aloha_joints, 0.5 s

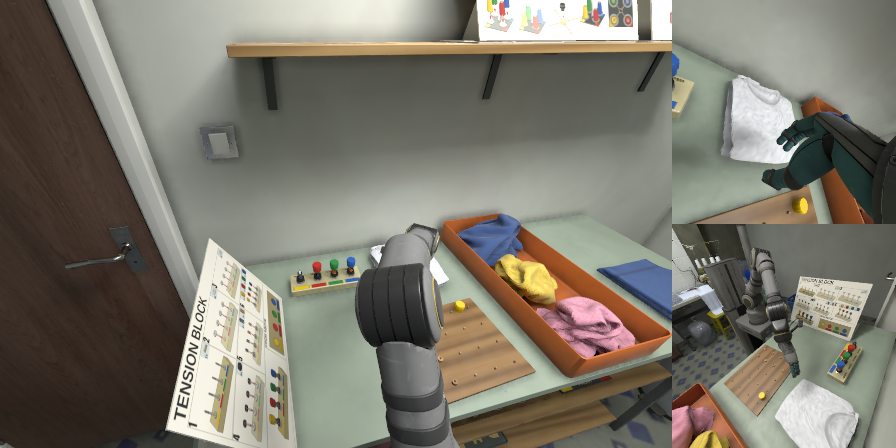R joints -11 31 -45 96 25 27 -2, 534 -232 926, 0 0 -100, 76 -64 0, 37, tips 12 15 105, 20 64 105, 5 64 105. Torso joints 491. Base. Camera 25 135 1482, 80 -22 -56, -27 -96 0
[-0.199, 0.534, -0.793, 1.677, 0.444, 0.464, -0.032, 0.46, 0.012, 0.015, 0.105, 0.020, 0.064, 0.105, 0.005, 0.064, 0.105, 0.491, 0.000, 0.000, 0.000]

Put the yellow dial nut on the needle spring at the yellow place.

[0.387, 0.506, -0.461, 1.635, 0.686, 0.478, -0.662, 0.46, 0.012, 0.015, 0.105, 0.020, 0.064, 0.105, 0.005, 0.064, 0.105, 0.491, 0.000, 0.000, 0.000]
